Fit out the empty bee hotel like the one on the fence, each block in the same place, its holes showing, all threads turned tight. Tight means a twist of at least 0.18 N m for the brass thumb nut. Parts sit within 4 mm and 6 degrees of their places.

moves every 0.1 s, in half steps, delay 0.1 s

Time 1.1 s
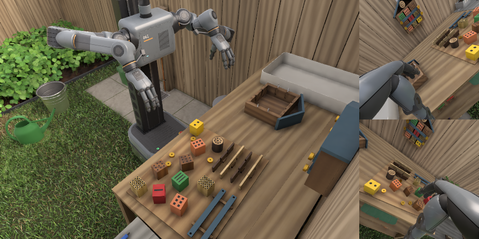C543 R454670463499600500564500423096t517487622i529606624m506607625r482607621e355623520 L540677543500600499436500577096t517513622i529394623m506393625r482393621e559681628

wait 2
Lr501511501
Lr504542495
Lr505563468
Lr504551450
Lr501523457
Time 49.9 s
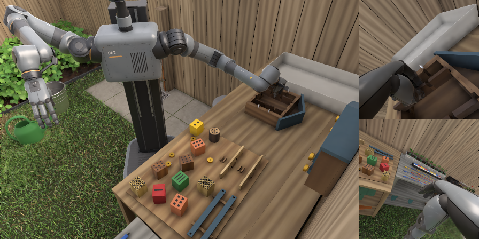C543 R368657432500600500537500407096t517487622i529606623m506607625r482607621e312604531 L615716522503599511433510427001t516461623i524443625m506443625r486457556e535683564

L503502504
hold
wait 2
L500502500
L499504497
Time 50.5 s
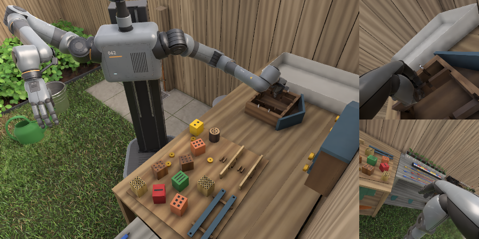C543 R368657431500600500537500407096t517487622i529606623m506607625r482607621e312604531 L616717523503599511433510427001t516461623i524443625m506443625r486457556e535683564

L500504496
L501502494
L501500494498500499500
L499500497
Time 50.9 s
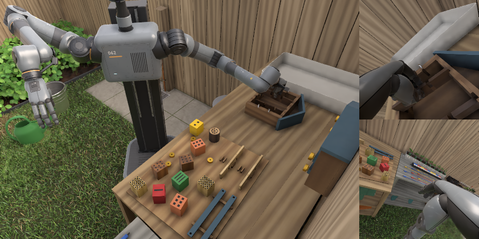C543 R368657432500600500537500407096t517487622i529606623m506607625r482607621e312604531 L616717522503599511433510427001t516461623i524443625m506443625r486457556e535684564

L498502499498500499500t508464481m500519489
L500502500
L501500503498500499500
hold
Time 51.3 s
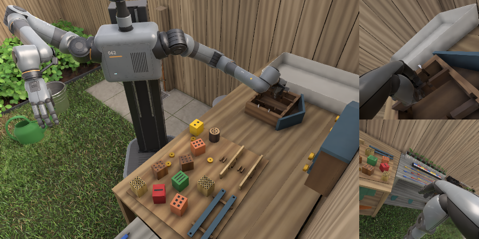C543 R368657432500600500537500407096t517487622i529606623m506607625r482607621e312604531 L616718522504599510433510427001t516461623i524443625m506443625r486457556e535684564

L501500503
L504500502
hold
hold
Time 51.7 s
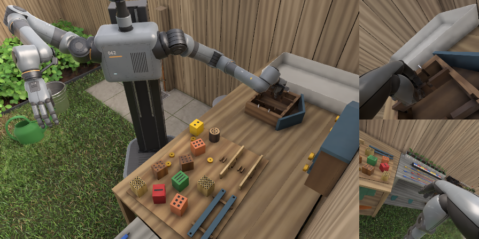C543 R368657432500600500537500407096t517487622i529606623m506607625r482607621e312604531 L616718522504599509433510427001t516461623i524444625m506443625r486457556e535684564

L498500499499500497500
L496502498
L496506500498500499500
L496510503
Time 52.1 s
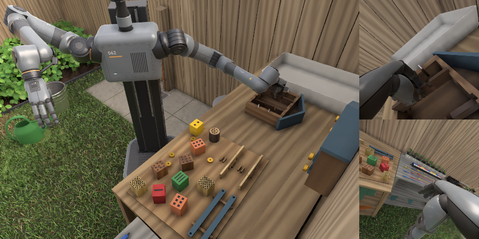C543 R368657432500600500537500407096t517487622i529606623m506607625r482607621e312604531 L616718522505599509433510427001t516461623i524443625m506443625r486457556e534684565

L498510504
L499512502
L497512501
L497510501
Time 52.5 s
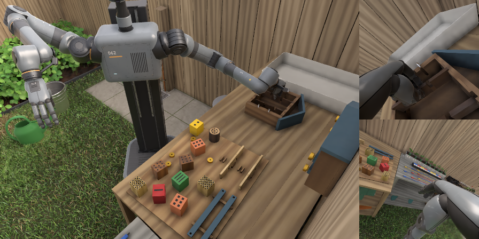C543 R368657431500600500537500407096t517487622i529606623m506607625r482607621e312604531 L616720522505600508433510427001t516461623i524443625m506443624r486457556e534685565

L496510503
L495508504
L496506503
L499504502
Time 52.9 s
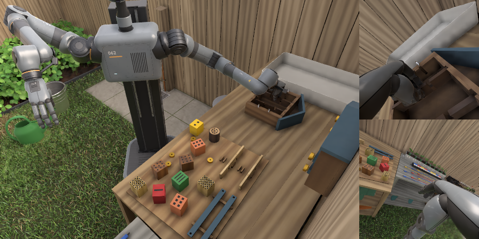C543 R368657431500600500537500407096t517487622i529606623m506607625r482607621e312604531 L616722522505600508433510427001t516461623i524443625m506443625r486457556e533686565

L500502500
L501500498
L501502498e504494500
L500504500
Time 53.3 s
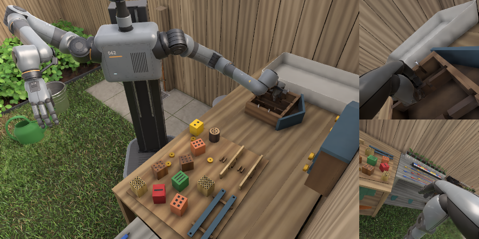C543 R368657431500600500537500407096t517487622i529606623m506607625r482607621e312604531 L616723522505600508433510427001t516461623i524443625m506443624r486457556e534685565

L499506502
L497508501
L497510501
L499510502
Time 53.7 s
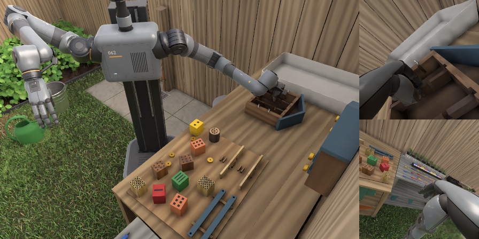C543 R368657431500600500537500407096t517487622i529606623m506607625r482607621e312604531 L616724522505599508433510427001t516461623i524443625m506443624r486457556e533685565

L499510502
L499514502
L499518502
L499520502
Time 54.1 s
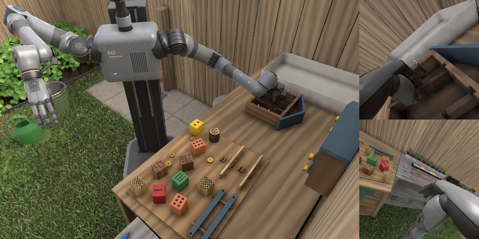C543 R367657432500600500537500407096t517487622i529606623m506607625r482607621e312604531 L616724522506599509433510427001t516461623i524443625m506444624r486457556e533685565

L503502499500500500500
L502502501
hold
hold
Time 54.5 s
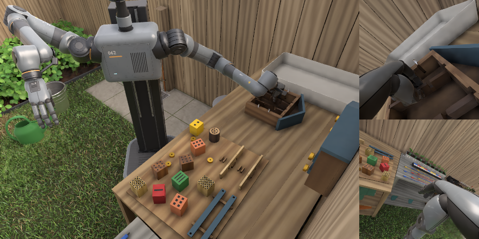C543 R368657432500600500537500407096t517487622i529606623m506607625r482607621e312604531 L616724522506599509432510427001t516461623i524443625m506444624r486457556e533686565

hold
L500504500
hold
L497498501499498502500
L497490501
L500484500t506464481m500518490
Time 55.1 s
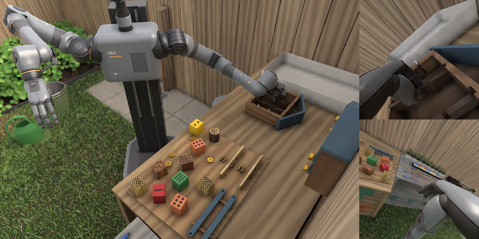C543 R368657431500600500537500407096t517487622i529606623m506607625r482607621e312604531 L616724522505599509433510427001t516461623i524443625m506443624r486457556e533686565

L499480502
L497484501
hold
L500498500
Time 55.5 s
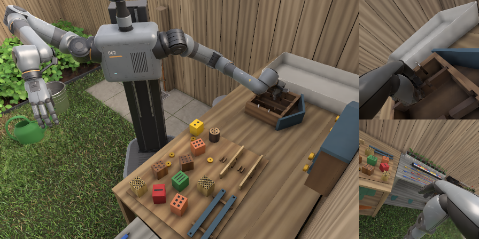C543 R368657431500600500537500407096t517487622i529606623m506607625r482607621e312604531 L616721522505600508433510426001t516461623i524443625m506443625r486457556e534685565

hold
hold
hold
hold
L499502502
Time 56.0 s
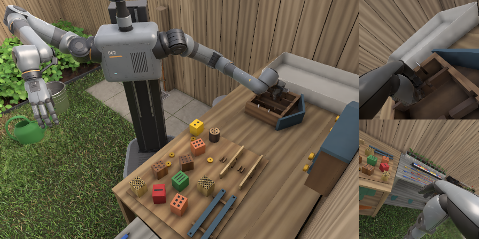C543 R368657431500600500537500407096t517487622i529606623m506607625r482607621e312604531 L616721522505600508433510426001t516461623i524443625m506443625r486457556e534685565

L499504502497500501500
L499506502496500500500
L497506501
L500506500
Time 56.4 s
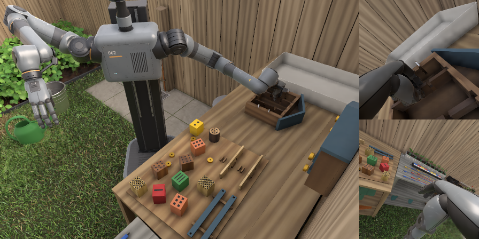C543 R368657431500600500537500407096t517487622i529606623m506607625r482607621e312604531 L616722522506600506433508426001t516461623i524443625m506443625r486457556e533686565

L501506498
L500504500
L499502502
L496502503
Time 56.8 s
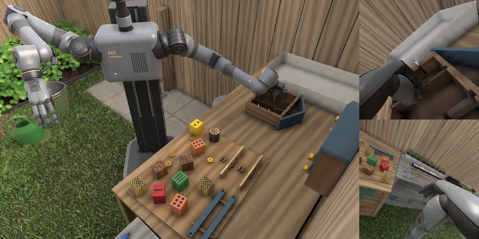C543 R368657431500600500537500407096t517487622i529606623m506607625r482607621e312604531 L616723522505600506433508426001t516461623i524443625m506443625r486457556e533686565

L495502504
L496504503
L496506503
L497508501
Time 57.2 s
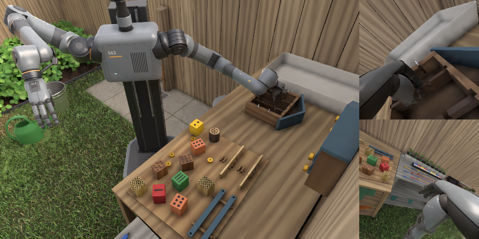C543 R368657431500600500537500407096t517487622i529606623m506607625r482607621e312604531 L616723522506600506433508426001t516461623i524443625m506443625r486457556e532686565

L499512502499500502500
L499512502
L497510501
L497510501
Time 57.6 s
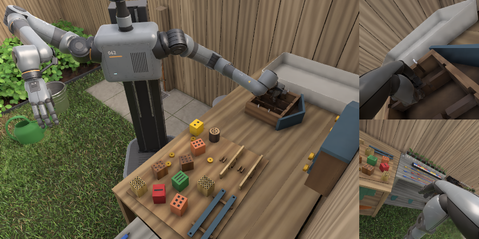C543 R368657431500600500537500407096t517487622i529606623m506607625r482607621e312604531 L616725522505600506433508426001t516461623i524443625m506443625r486457556e532687565

L497512501
L499512502
L500508500
L500506500
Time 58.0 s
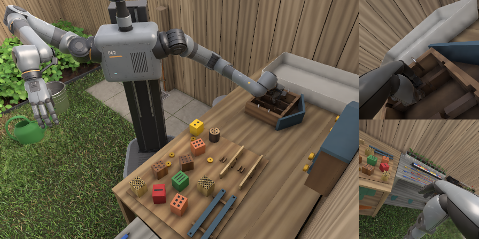C543 R368657432500600500537500407096t517487622i529606623m506607625r482607621e312604531 L616727522505600506433508426001t516461623i524443625m506443625r486457556e532687564

hold
hold
L502502501500500500500
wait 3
L500500500
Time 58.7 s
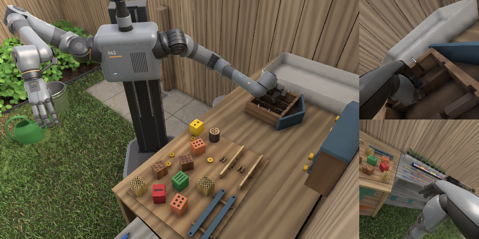C543 R368657432500600500537500407096t517487622i529606623m506607625r482607621e312604531 L616727522506600506433508426001t516461623i524443625m506443625r486457556e532687565

hold
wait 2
Lt506467484i499518492m500517490
L500502500t502484494i499508497m500508496
L500506500t500501500i500499500m500500501
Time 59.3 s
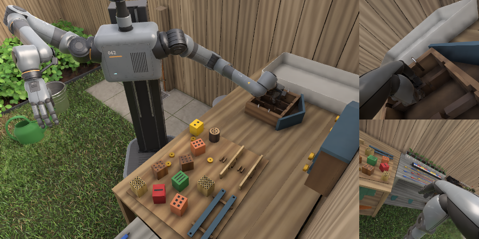C543 R368657431500600500537500407096t517487622i529606623m506607625r482607621e312604531 L616727522506600506433508426002t516461623i524443625m506443625r486457556e532687565

Lm500499500
Lt500501500i500498500m500498500
Lt500501500i500498500m500498499
Lt500503500i500496500m500496500
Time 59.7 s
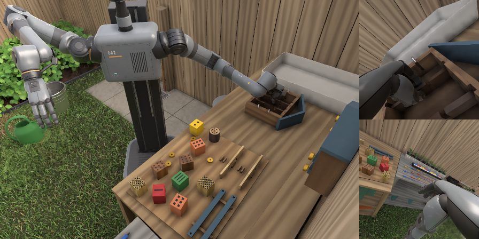C543 R368657432500600500537500407096t517487622i529606623m506607625r482607621e312604531 L616727522506600506433508426006t516464624i525441625m506441625r486457556e532687565

L498500499t501508500i501494500m500494500r500502505
Lt501506500i500496500m500496500r500501505
Lr500501505
Lr500501506
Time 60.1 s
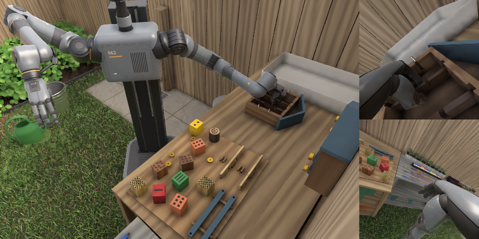C543 R368657432500600500537500407096t517487622i529606623m506607625r482607621e312604531 L616727522506600506433508426018t516470624i525436625m506436625r487459560e531687565

hold
L500498500r500501504
L500486500r500500502
L500472500
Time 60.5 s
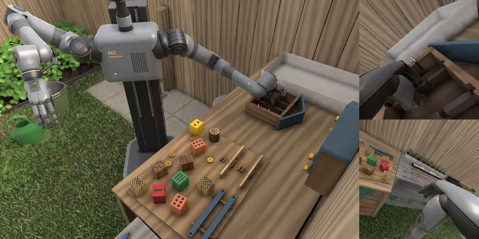C543 R368657431500600500537500407096t517487622i529606623m506607625r482607621e312604531 L616727522505600506433508426018t517471624i525436625m506436625r487460566e532687565

L499450497500502500500
L495430493502504501500
L480424474499516502500e512482507
L461432450499528502500e508484511
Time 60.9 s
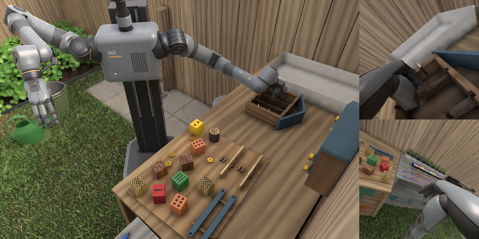C543 R368657432500600500537500407096t517487622i529606623m506607625r482607621e312604531 L615715521505600506431508428018t517471624i525436625m506436625r487460567e534685565

L448454432499534502500e504492505
L440480421499536502500e502500496
L436496415499536502500e502504492
L436500415499536502500e505504487
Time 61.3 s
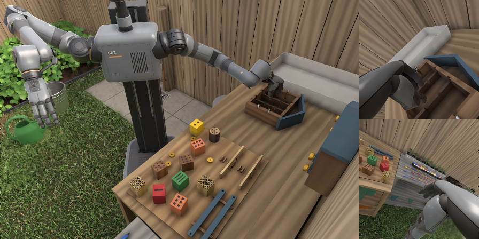C543 R368657432500600500537500407096t517487622i529606623m506607625r482607621e312604531 L603707505506600504415507448018t517471624i525436625m506436625r487460567e534684565

L436500415498536504500e507504483
L435500416498536504500e509502478
L436500415499536502500e513500475
L436500415499536502500e516500470
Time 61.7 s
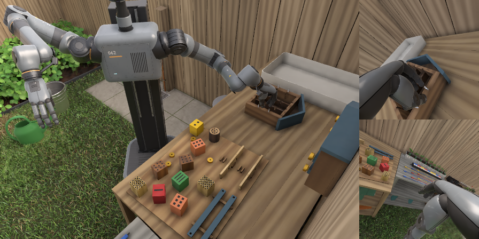C543 R368657432500600500537500407096t517487622i529606623m506607625r482607621e312604531 L589707486505600502404505473018t517471624i525436625m506436625r487460567e537684561

L438498416498536504500e518498466
L436500415500536504500
L436500415501536503500
L436500415499536502500
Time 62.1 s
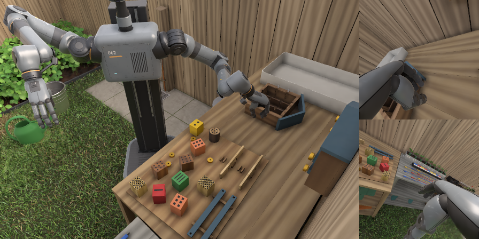C543 R368657432500600500537500407096t517487622i529606623m506607625r482607621e312604531 L576707467504600501400504500018t517471624i525436625m506436625r487460567e541684552

L436498415498536504500e519494451
L436498415498536504500
L438500416501536503500
L438500416501536503500
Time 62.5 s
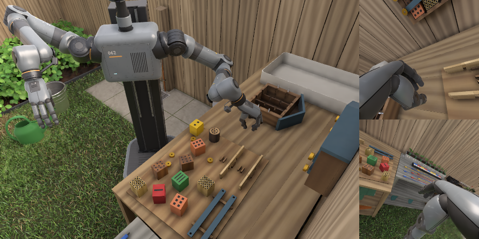C543 R368657432500600500537500407096t517487622i529606623m506607625r482607621e312604531 L562707448502600500404502527018t517471624i525436625m506436625r487460567e545683540

L437500413499536502500
L437504413498536504500e506494437
L445520424498534504500
L456542438501532503500
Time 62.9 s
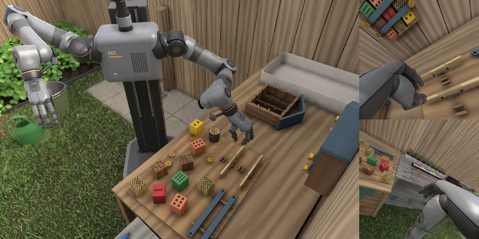C543 R368657431500600500537500407096t517487622i529606623m506607625r482607621e312604531 L549707429501600500414501552018t517471624i525436625m506436625r487460567e546682527

L471554460499522502500
L487552482
L496536495
L500516500
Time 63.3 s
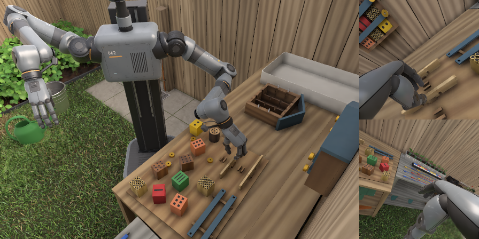C543 R368657431500600500537500407096t517487622i529606623m506607625r482607621e312604531 L543718421500600501422500562018t517471624i525436625m506436625r487460567e544684524

hold
hold
L501510503
L500520504
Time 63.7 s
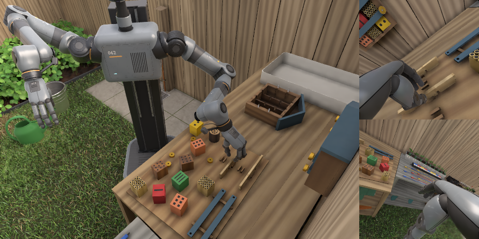C543 R368657431500600500537500407096t517487622i529606623m506607625r482607621e312604531 L543719421500600500422500562018t517471624i525436625m506436625r487460567e544685525

L500524504
L499524502500502500500
L500522500
L501520498
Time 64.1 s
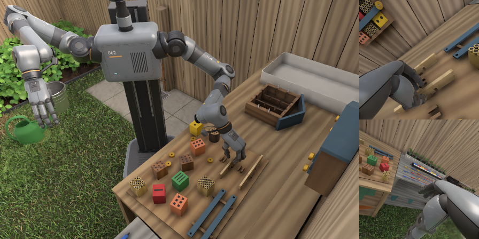C543 R368657431500600500537500407096t517487622i529606623m506607625r482607621e312604531 L543724422500600500422500563018t517471624i525436625m506436625r487460567e543686526

L500512500
hold
hold
hold
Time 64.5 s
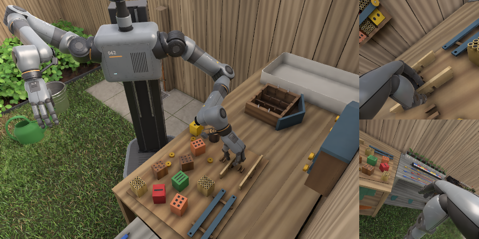C543 R368657432500600500537500407096t517487622i529606623m506607625r482607621e312604531 L543726422500600500422500563018t517471624i525436625m506436625r487460567e543686526

Lt500495500i499506500m500505500
hold
Lt500495500i499507500m500506500
Lt500495500i499507499m500506500
Lt500496500i499507499m500506500
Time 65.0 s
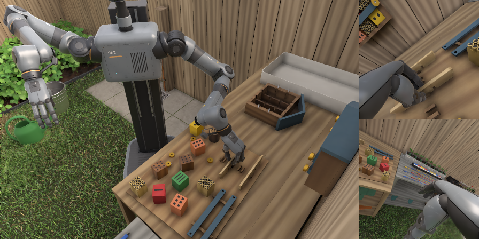C543 R368657431500600500537500407096t517487622i529606623m506607625r482607621e312604531 L543726422500600500422500563006t517465624i524443625m506442625r487460567e543686526

Lt500501500i500502500m500503500
Lt502485495i499508497m500506496r500500499
Lt504471487i499515493m500512492r500500497
Lt506462480i498520490m500517489
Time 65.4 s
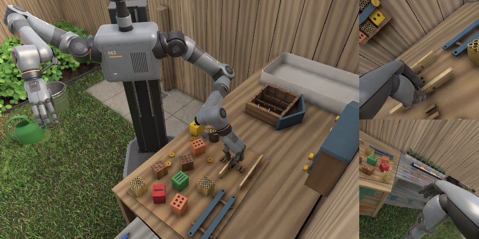C543 R368657431500600500537500407096t517487622i529606623m506607625r482607621e312604531 L543727422500600500422500563003t516464623i524445625m506444624r487460565e543686526

Lr500500497
Li498521490r500500497
Lt506465482r500500497
Lr500500497
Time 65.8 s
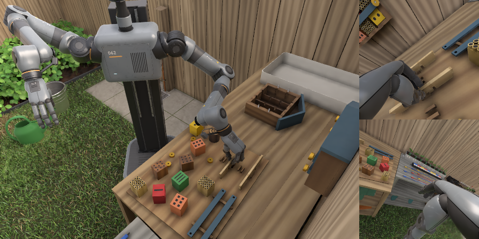C543 R368657431500600500537500407096t517487622i529606623m506607625r482607621e312604531 L543727422500600500422500563002t516463623i524445625m506444624r487460561e543686526

hold
Lr500499497
L500490500
L499474502e509488496
L499452502r500499499
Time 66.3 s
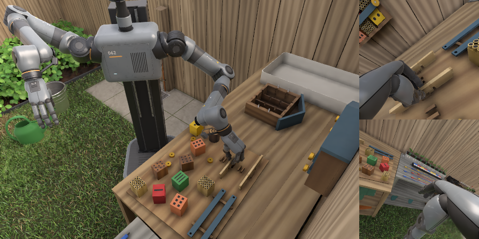C543 R368657431500600500537500407096t517487622i529606623m506607625r482607621e312604531 L543725422500600500422500563002t516463623i524445625m506444624r487459558e543685526

L500432500
L506416505
L516408517
L532420537
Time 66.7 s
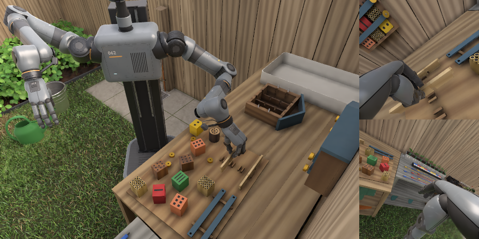C543 R368657431500600500537500407096t517487622i529606623m506607625r482607621e312604531 L544710423500600500422500563002t516463623i524445625m506445624r487458557e546681525

L550446556502502501500
L563470569
L570488577499502502500
L570498577
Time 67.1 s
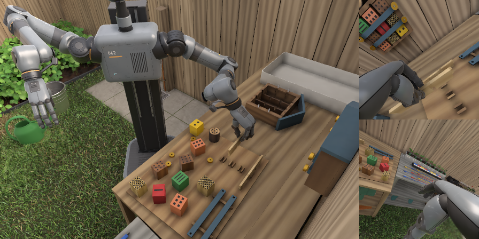C543 R368657432500600500537500407096t517487622i529606623m506607625r482607621e312604531 L555699436499600500423500564002t516463623i524445625m506445624r487458557e547679540

L569500579e481500583
L568500581500502500500e477498578
L566500582e473502574
L563500583e469504567
